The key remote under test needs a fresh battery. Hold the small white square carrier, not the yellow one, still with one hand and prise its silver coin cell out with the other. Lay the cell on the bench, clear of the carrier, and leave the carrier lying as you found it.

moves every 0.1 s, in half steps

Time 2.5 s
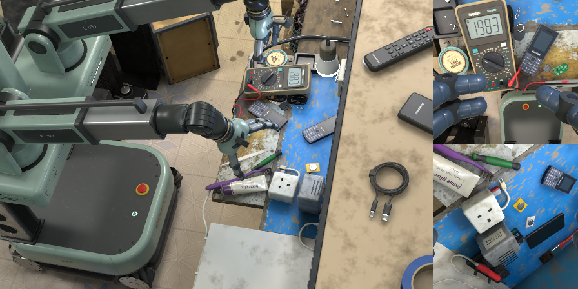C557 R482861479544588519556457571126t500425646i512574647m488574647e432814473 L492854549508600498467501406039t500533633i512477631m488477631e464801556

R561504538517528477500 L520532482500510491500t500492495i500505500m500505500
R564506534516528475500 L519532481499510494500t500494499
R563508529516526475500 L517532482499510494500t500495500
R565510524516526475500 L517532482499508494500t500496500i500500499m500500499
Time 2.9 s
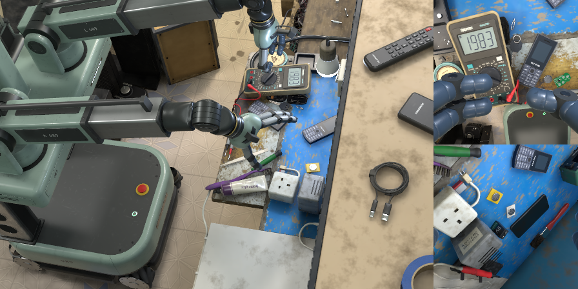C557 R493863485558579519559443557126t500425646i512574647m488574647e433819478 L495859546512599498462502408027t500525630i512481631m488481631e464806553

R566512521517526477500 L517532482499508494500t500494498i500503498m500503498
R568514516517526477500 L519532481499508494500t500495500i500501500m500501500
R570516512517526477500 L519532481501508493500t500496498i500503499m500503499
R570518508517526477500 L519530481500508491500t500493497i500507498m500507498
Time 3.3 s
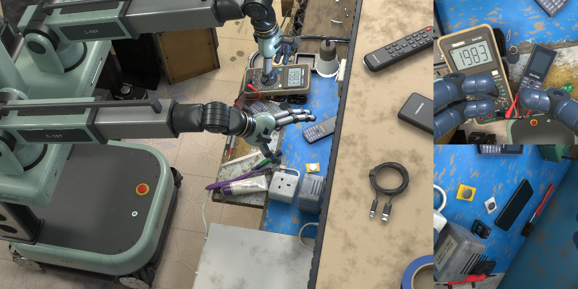C557 R503865487569570517559432543126t500425646i512574647m488574647e437826481 L498864543515599497458503409021t500520629i512482630m488482630e465811551

R568518504517526477500 L517532482498508492500t500499500i500501500m500501500
R568520500517526477500 L517532482498510492500t500501502i500497502m500497502
R567520498516528475500 L517532482499510494500i500495502m500495502
R568522495515528476500 L517532482499510494500i500497501m500497501
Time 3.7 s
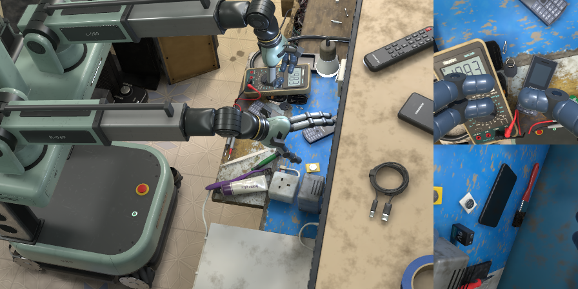C557 R517868487581558511554420525126t500425646i512574647m488574647e442834484 L501871539519598495453505412020t500519629i512482631m488482631e466816549

R567524494515526476500 L517532482499508494500
R565524490515526478500 L517530482499508494500
R561524490515524478500 L517528482501508493500
R555520489515522481500 L517526484499508494500
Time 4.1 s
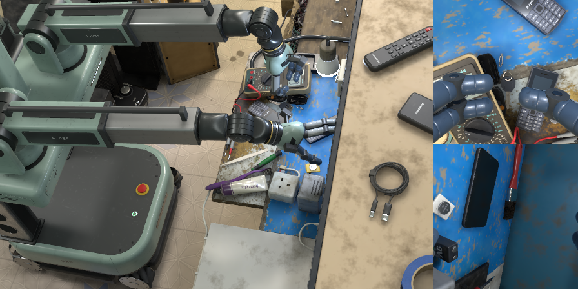C557 R528873485588547503546412510126t500425646i512574647m488574647e449844486 L505876536522597494449507414021t500520630i512482631m488482631e467821547

R549518490511520483500 L514522488499506494500
R540514490510516485500 L510518490499504494500
R532512492508514489500 L509516491500504496500
R526510493507510492500 L507512492
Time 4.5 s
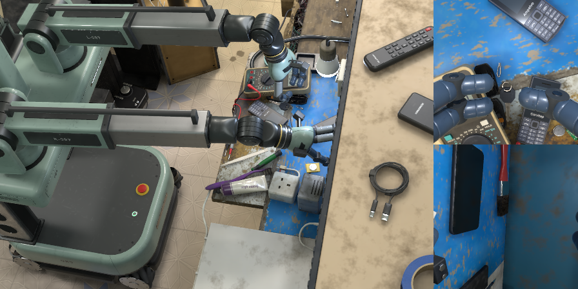C557 R535875484592540497540408501126t500425646i512574647m488574647e454850488 L507879534525597493447508416021t500520630i512482631m488482631e468824546

R518508495505508493500 L504508495
R512504496 L503504496499502498500
hold
L500498500
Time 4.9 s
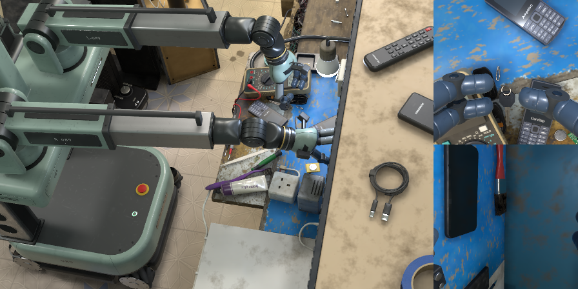C557 R537876483593537496537407498126t500425646i512574647m488574647e456852488 L507881534526596492446508416021t500520630i512482631m488482631e468826546

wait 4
R498496501 L498496501
hold
hold
R498496501
hold
hold
hold
R504506503
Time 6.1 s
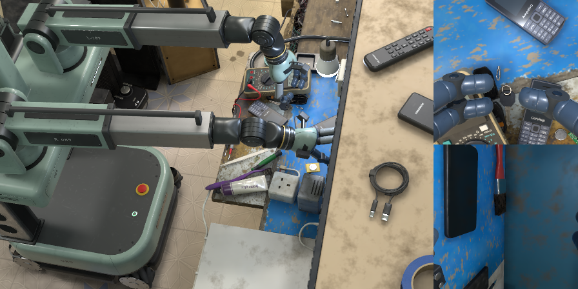C557 R537876483593537496537407498126t500425646i512574647m488574647e455852489 L507880534526596492446508416021t500520630i512482631m488482631e468826546

R507514505
R508520507
R506522506
R505520504
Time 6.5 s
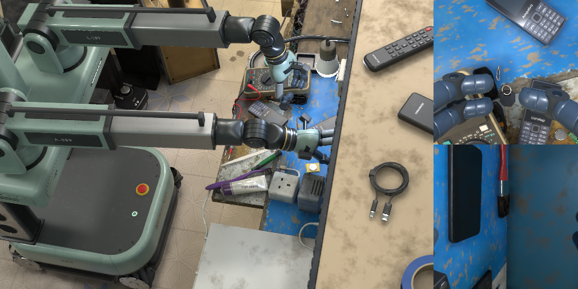C557 R538879484593537495537407498126t500425646i512574647m488574647e457855489 L507880534526596492446508416021t500520630i512482631m488482631e468826546

R502518504
R499516503
R494512501
R494510501
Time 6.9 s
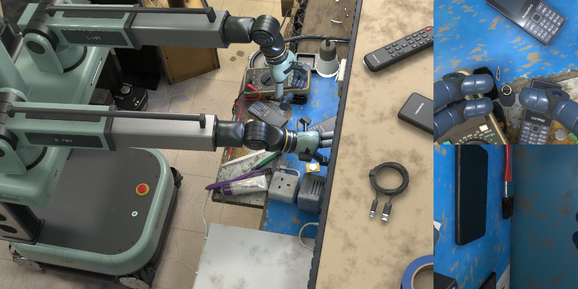C557 R538882484593537495537407498126t500426646i512574647m488574647e457857490 L507880534526596492446508416021t500520630i512482631m488482631e468826546

R494508501
R496506500
Rt500496499
Rt500495498
Rt500494497
Rt500493497
Rt500492497
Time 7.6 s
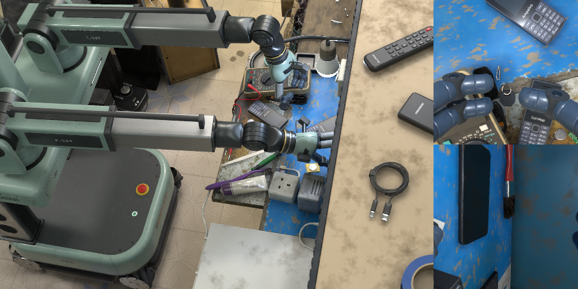C557 R537882484593537495537407498126t500429647i512574647m488574647e456858490 L507880534526596492446508416021t500520630i512482631m488482631e468826546

R498502501t500491497
R496502505500498500500t500491496
R491504512500494500500t500490496
R485504519501488502500t500490495
R481504524501484502500t500490495
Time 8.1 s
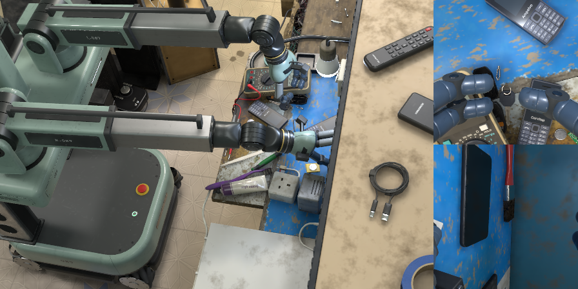C557 R536882486593537499537407500126t500428647i512574647m488574647e455858490 L507880534526596492446508416021t500520630i512482631m488482631e468826546

R478504527501482502500t500489495 L500498500
R477504528500482500500t500489495
R477504526500482500500t500489495
R482506521500486500500
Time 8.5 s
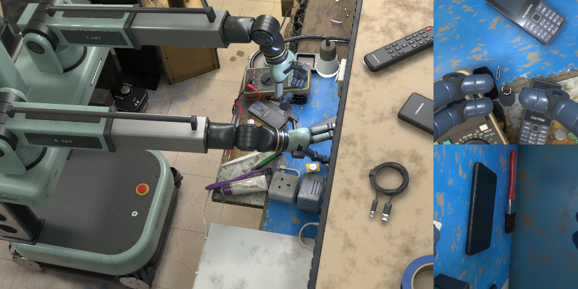C557 R532882491593537508537407504126t500426646i512574647m488574647e451858489 L507880534526596492446508416021t500520630i512482631m488482631e468826546

Rt500489494
hold
hold
Rt500489495
hold
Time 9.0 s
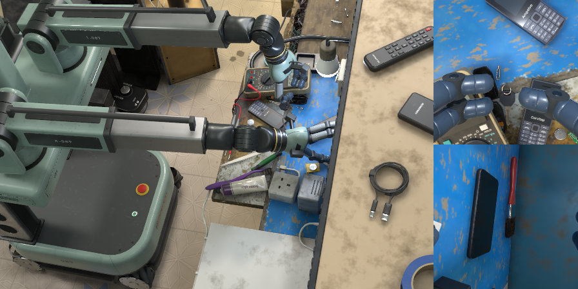C557 R532882492592537510537407505126t500426645i512574647m488574647e450858488 L507880534526596492446508416021t500520630i512482631m488482631e468826546

R499506503501498502500t500488495
R495506507501494502500
R489506517501490502500
R477508526501482502500
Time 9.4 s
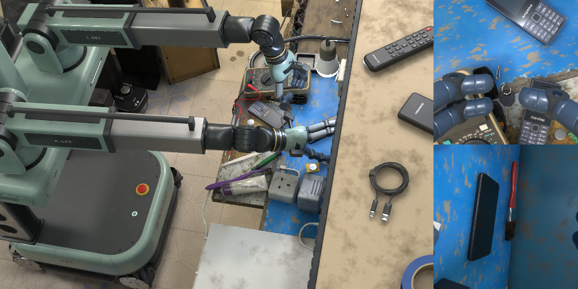C557 R531882493592537513537407506126t500425646i512574647m488574647e450857488 L507880534526596492446508416021t500520630i512482631m488482631e468826546

R466508534501476502500
R454508534501470502500
R447508533502468499500
R440508528502466499500t500487494
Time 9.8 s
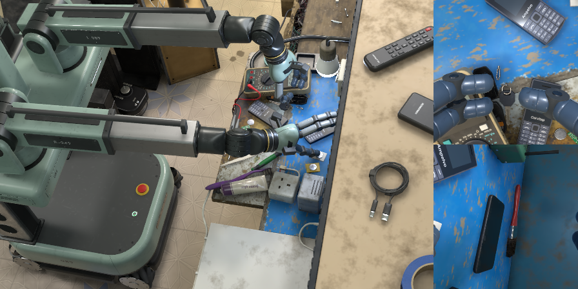C557 R523882499589537528536407512126t500426646i512574647m488574647e445857486 L507880534526596492446508416021t500520630i512482631m488482631e468826546

R438506524502466499500
R437506522501466502500
R439506521501466502500t500486493
R443506524501468502500t500486492
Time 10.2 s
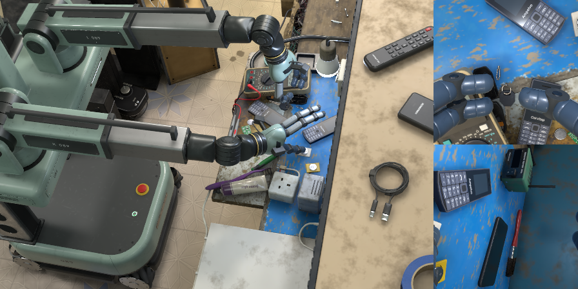C557 R513882503582537544533407518126t500426647i512574647m488574647e439857481 L507880534526596492446508416021t500520630i512482631m488482631e468826546

R449508523500470500500t500486492
R457508521500474500500
R467508518500480500500
R479508511t500486493
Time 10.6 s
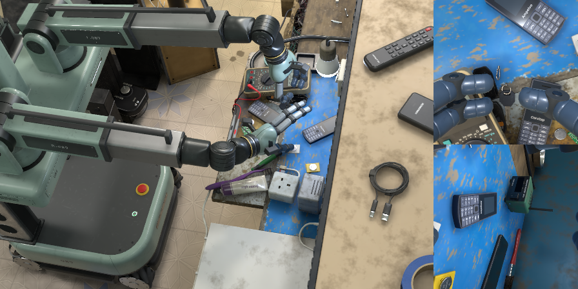C557 R506882506575537554529407523126t500425645i512574647m488574647e436857479 L507880534526596492446508416021t500520630i512482631m488482631e468826546

R489508506501494502500
hold
hold
hold
R498498501
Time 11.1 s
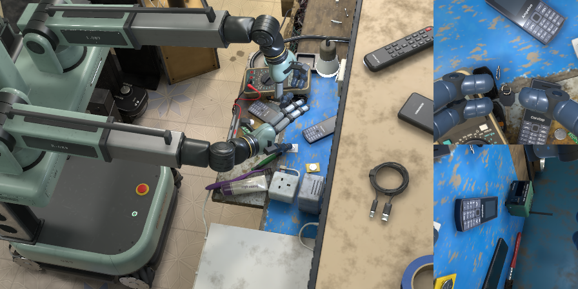C557 R506882507574537555529407523126t500425645i512574647m488574647e436857478 L507880534526596492446508416021t500520630i512482631m488482631e468826546

R498488501
R495482498497496499500
R493480495493492495500
R486482491485486490500t500494497
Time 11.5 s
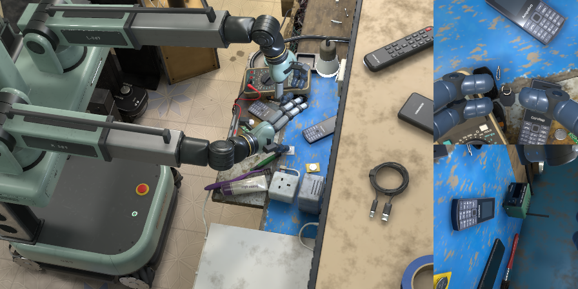C557 R505879507573538557528408526126t500414640i512574647m488574647e436855478 L507880534526596492446508416021t500520630i512482631m488482631e468826546

R481482490480482488500t500499500
R475482488474480485500t500508505
R470484487471476484500t500511506
R464484488468474483500t500510505 L502500499
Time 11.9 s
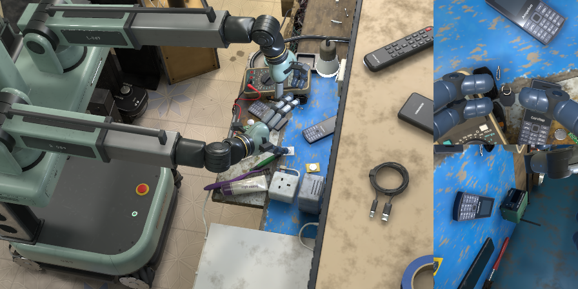C557 R500877505570540559516411542126t500421644i512574647m488574647e434852475 L507880534526596492446508416021t500520630i512482631m488482631e468825546

R459484488468474483500t500506502 L503502496
R456482490467474481500 L505506493
R453482493467474481500 L508508489501500502500
R449484498467474481500 L509512484
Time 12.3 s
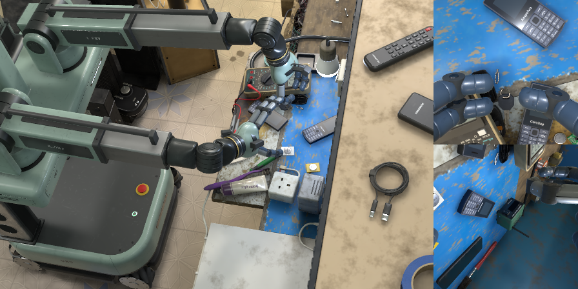C557 R494875503566544561501418558126t500425645i512574647m488574647e430848473 L508881533526596492446508416021t500520630i512482631m488482631e469826545

R444486505468474483500 L508512477501498502500
R443492517468474483500 L507514471
R445498529468474483500 L504514466
R457510543467474481500 L504516461501498502500
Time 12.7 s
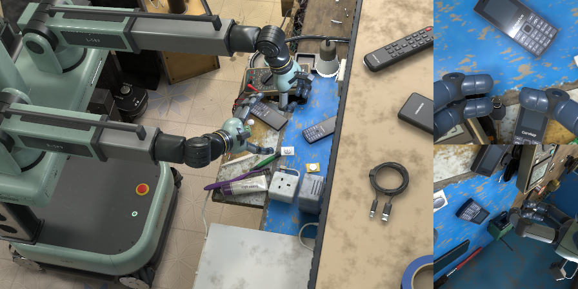C557 R484873506561550562481433572126t500425645i512574647m488574647e423844474 L509884528525597493447508416021t500520630i512482631m488482631e471828541

R470520550467474481500 L503516460501498502500
R486530551467474481500 L501514456501498502500
R495536546468474483500 L499514455501498502500
R503538539468472483500 L497514456
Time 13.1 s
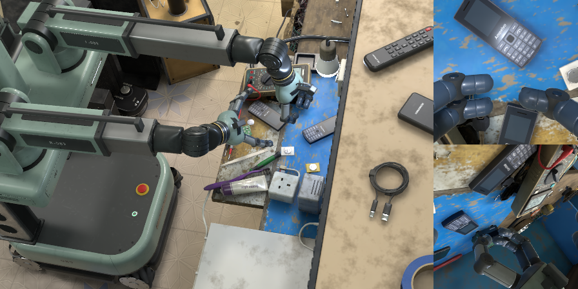C557 R481879514557555561464450579126t500425645i512574647m488574647e421846481 L510887521524597494448508415021t500520630i512482631m488482631e472830534

R505538534468474483500 L497514456501498502500
R505538527467474481500 L494514455
R503536519467474481500 L492514456
R502532512471476484500 L490514456500498500500
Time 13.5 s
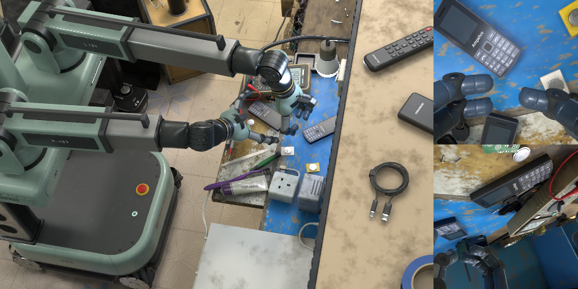C557 R482885518554560559447470579126t500425645i512574647m488574647e424848486 L509889513523597495448508415021t500520630i512482631m488482631e472832527

R500524509475480488500 L487514459
R498514505485488492500 L486512465498496501500
L481512469499498503500
R497502499496498497500 L481510481
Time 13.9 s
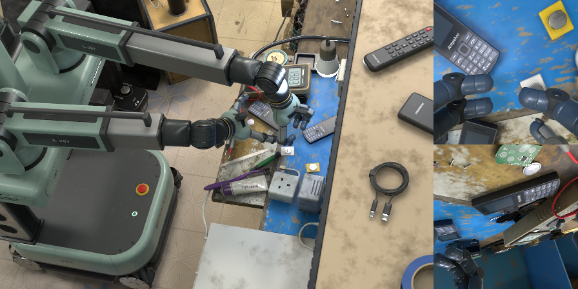C557 R482888519553563557440479578126t500425645i512574647m488574647e425850488 L506892507522597495450507414021t500520630i512482631m488482631e470834522

L482508492501500502500
hold
R500498500
hold
L498498501
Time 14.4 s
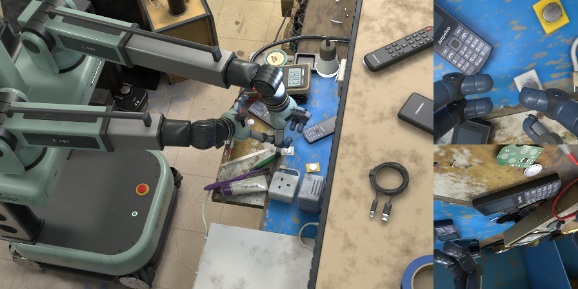C557 R482888519553563557440480578126t500425645i512574647m488574647e425850488 L504893507522597495450507414021t500520630i512482631m488482631e469835521

hold
L498498501
R501504497504500498500
R503516494506500494500 L499500498501498502500
R504526491508500494500 L498500496
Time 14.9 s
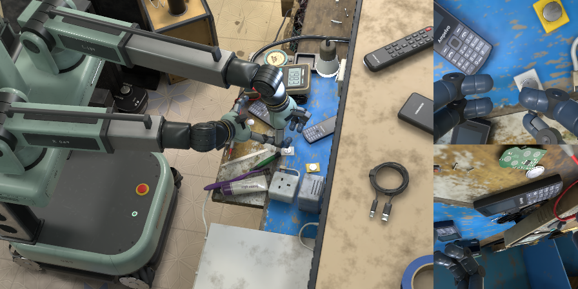C557 R482889519554562558440480577126t500425645i512574647m488574647e425851487 L504893507522598495450507414021t500520630i512482631m488482631e469835521

R503526494506500494500 L496502493
R503522496 L495502491
R500518500 L495504491
R500514500 L495506491500498500500
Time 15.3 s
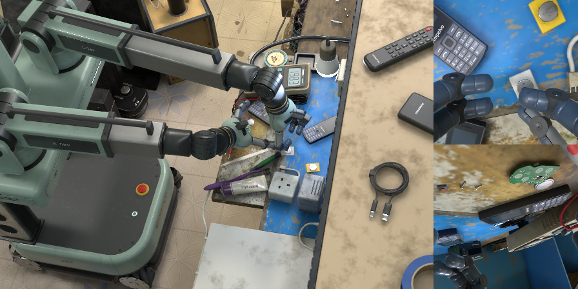C557 R483894518555559559439479577126t500425645i512574647m488574647e424856486 L504893505521598496450507413021t500520630i512482631m488482631e469836519

R500512500 L495508491
R500510500 L495510491
R500510500 L495512491500498500500
R498508501 L496512493501496502500
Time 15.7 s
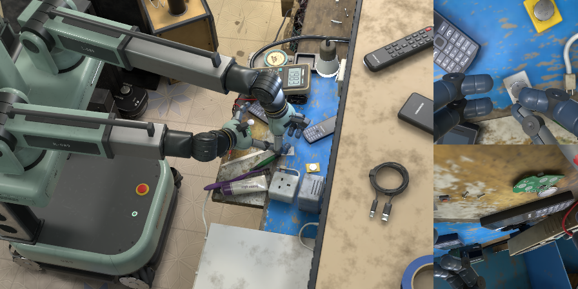C557 R483896518555559559439479577126t500425645i512574647m488574647e425858486 L503896504521598496451507413021t500520630i512482631m488482631e468838518

R499506503 L497512495
R503506505 L498514496
R505506509 L499514498500498500500
R506506511 L499512498
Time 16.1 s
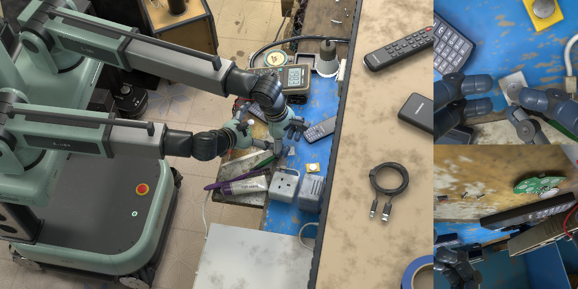C557 R483896518556559559439481577126t500424645i512574647m488574647e424858486 L503898503521598497453507412021t500520630i512482631m488482631e468840517

R507506512 L499510498500498500500
R506508511t500502501 L500508500
L500508500
R502510504
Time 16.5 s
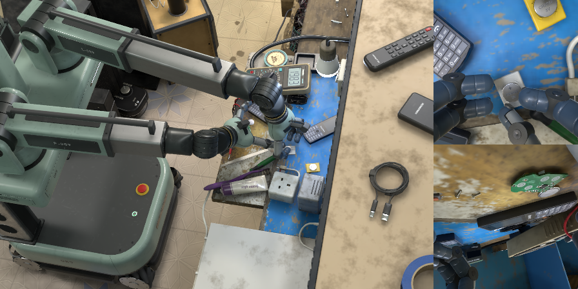C557 R484896520556559558439482577126t500423645i512574647m488574647e425858488 L502900503521598497453507412021t500520630i512482631m488482631e468841517

Rt500503502
hold
Rt500504502
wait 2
Rt500504501
hold
L503500501
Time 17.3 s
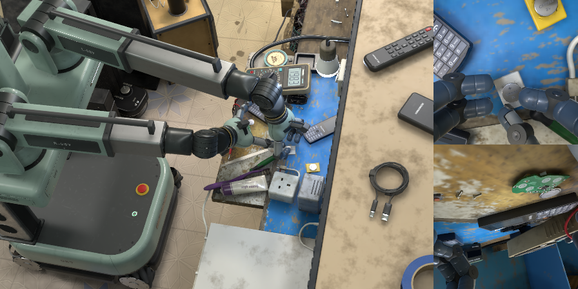C557 R484896519557559558439482577126t500424645i512574647m488574647e425858488 L502900503521598497453507412021t500520630i512482631m488482631e468841517

hold
Rt500505502
hold
L500500500
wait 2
Rt500505502 L499502494500502500500
R500508504t500506502 L497504490500506500500
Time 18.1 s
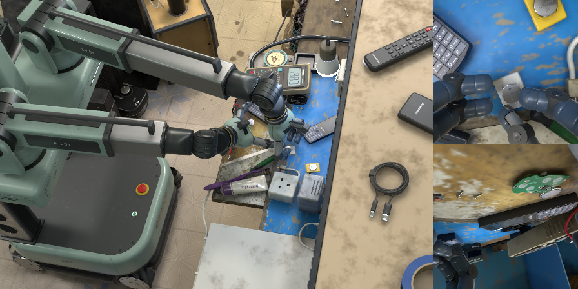C557 R484896519557559558439482577126t500424645i512574647m488574647e425858488 L502900503521598497453507412021t500520630i512482631m488482631e468842517

L496506488
L499508494
L501510497
L502512499
